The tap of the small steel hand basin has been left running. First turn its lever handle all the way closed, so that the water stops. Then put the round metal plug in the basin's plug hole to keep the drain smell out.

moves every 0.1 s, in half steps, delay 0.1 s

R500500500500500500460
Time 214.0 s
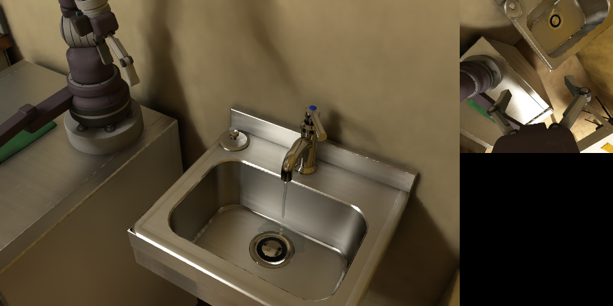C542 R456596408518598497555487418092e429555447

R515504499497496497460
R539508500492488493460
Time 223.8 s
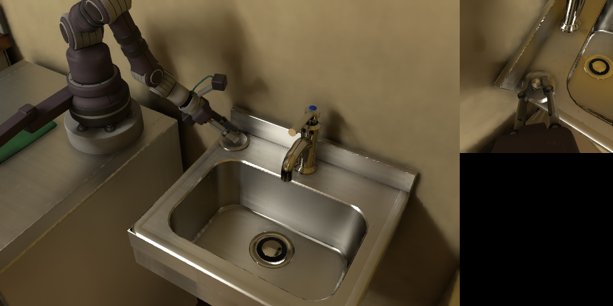C542 R499653440569572511516500401019e451575427

hold
hold
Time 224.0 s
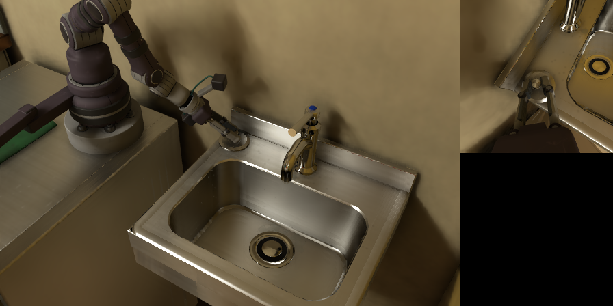C542 R499653440569572511516500401019e451575427

R502476488500510500500
R504452472500520500500
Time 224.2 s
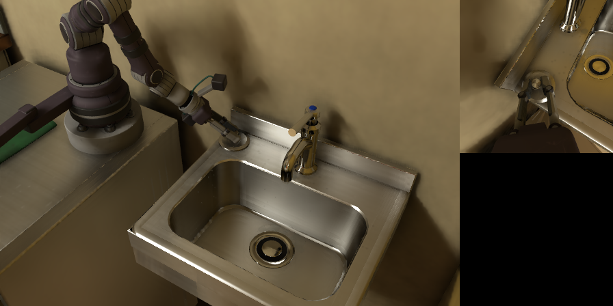C542 R499651439569572509513500401019e451574427

R509442442500532500500
R514452413500542500500
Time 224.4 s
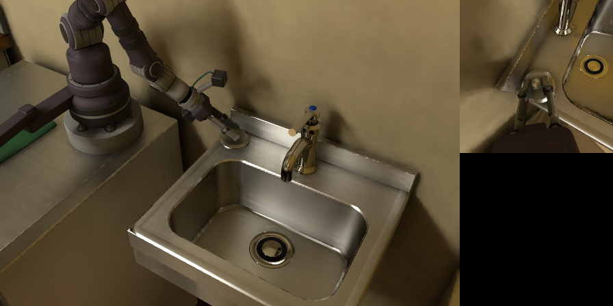C542 R500647436569572505507500400019e449570430

R520476386500548500500
R522498369500552500500
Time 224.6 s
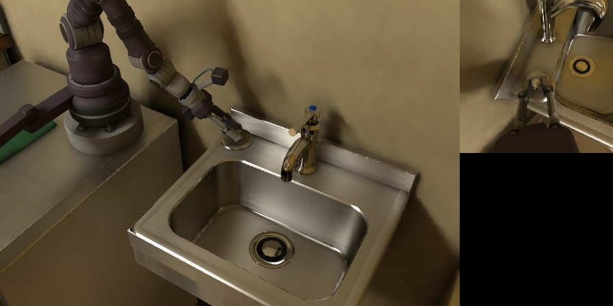C542 R501644428569572496494500400019e447568431

R526522369500552500500
R530542377498548499500
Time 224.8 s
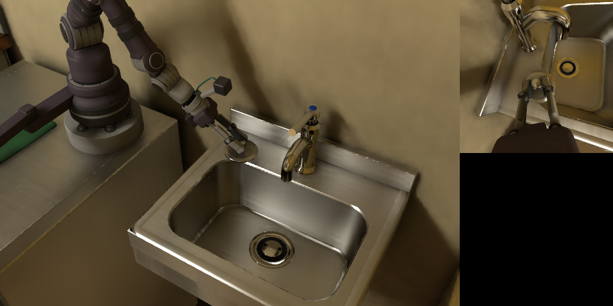C542 R503645417568572487480501402019e448570430

R538568390498540499500
R541590402498530499500
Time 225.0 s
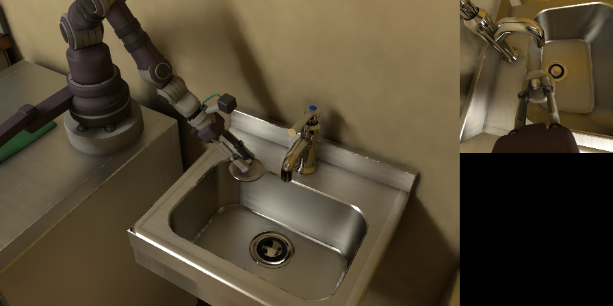C542 R506650408566572478468501405019e451575427

R548610420500522500500
R548620435499516502500
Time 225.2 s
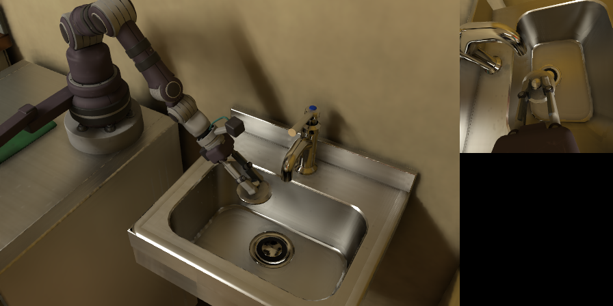C542 R510658400565572474462501408019e455584423

R544618451499514502500
R538610463497512501500
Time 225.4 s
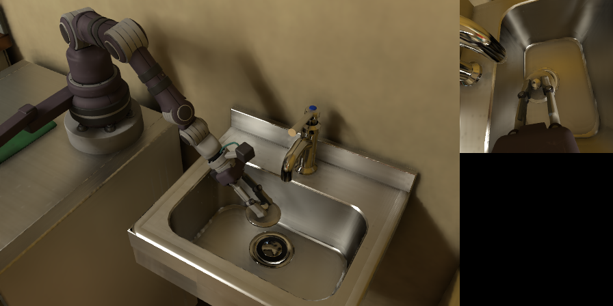C542 R514667396563572471458501409019e458596422

R524594477
R511578487
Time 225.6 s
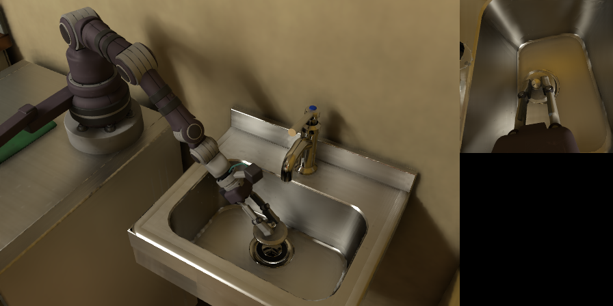C542 R517675393562572469455500411019e460606424

R504558495500502500500
R500540500
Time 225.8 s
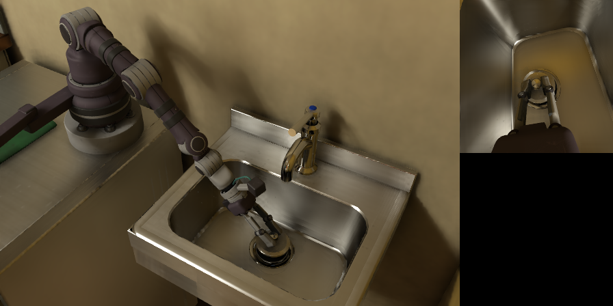C542 R518681393562572468455500411019e460613425

R500522500
hold
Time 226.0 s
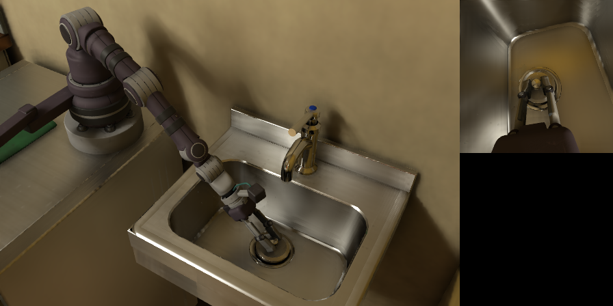C542 R518683393562572468454500411019e459616426

hold
R499504502
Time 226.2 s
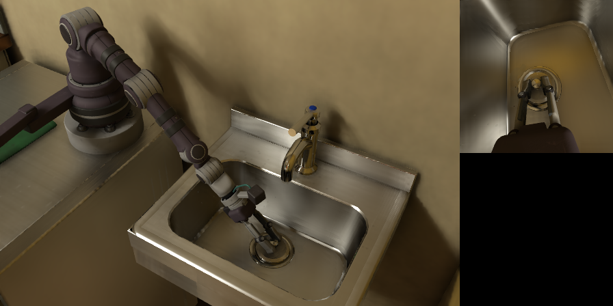C542 R518683392562572468454500411019e459616426

hold
hold
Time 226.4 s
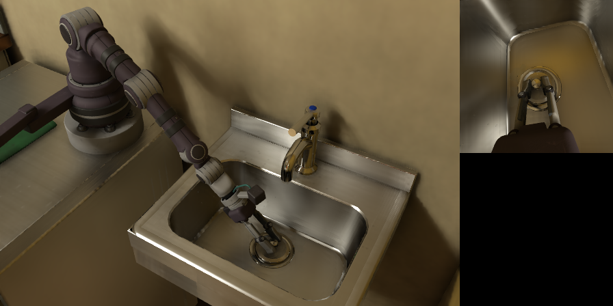C542 R518683392562572468454500411019e459616426

R500500500
hold
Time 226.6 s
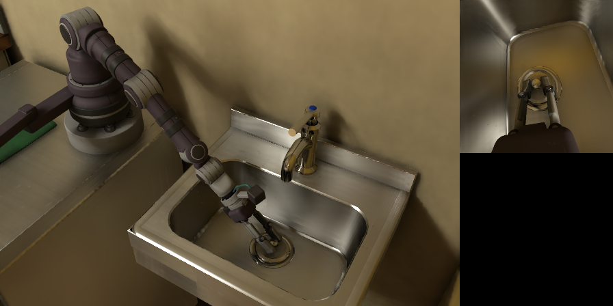C542 R518683393562572468454500411019e459616426

hold
hold
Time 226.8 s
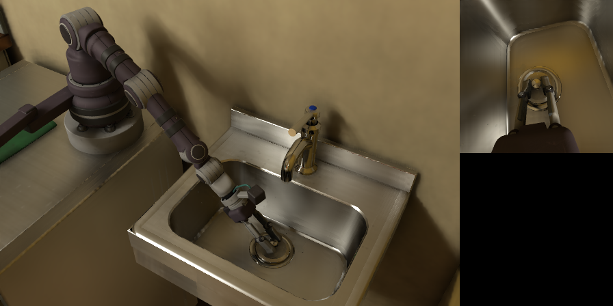C542 R518683392562572468454500411019e459616426

R500500500500500500514
hold
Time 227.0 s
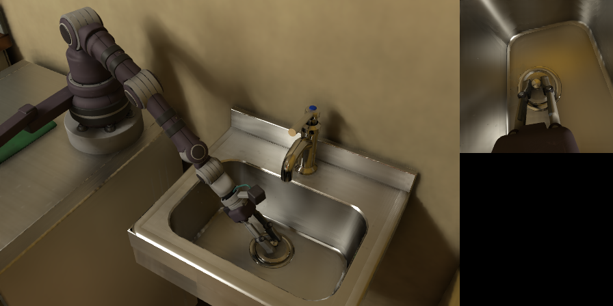C542 R518683392562572468454500411019e459616426

hold
hold
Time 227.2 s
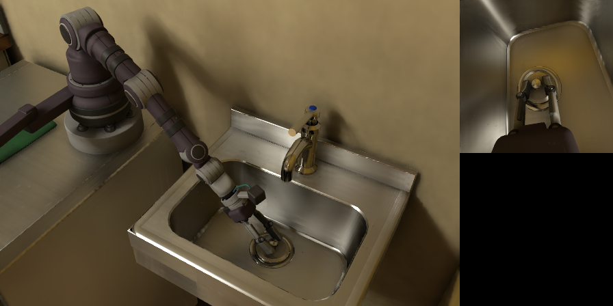C542 R518683392562572468454500411032e459616426

hold
hold
